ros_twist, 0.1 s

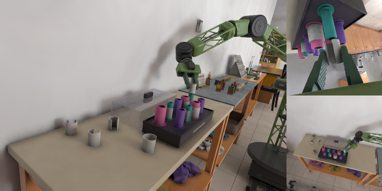R 1179 172 136, 17 78 -60, -98 21 0, 29. Base. Camera 1715 874 332, -37 -88 -29, -93 35 11

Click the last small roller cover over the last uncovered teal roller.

twist: {linear: {x: -0.005, y: -0.007, z: -0.054}, angular: {x: 0.00, y: 0.00, z: 0.00}}
gripper: {position: 0.019}
cmd_vel: {linear: {x: 0.000, y: 0.000}, angular: {z: 0.00}}
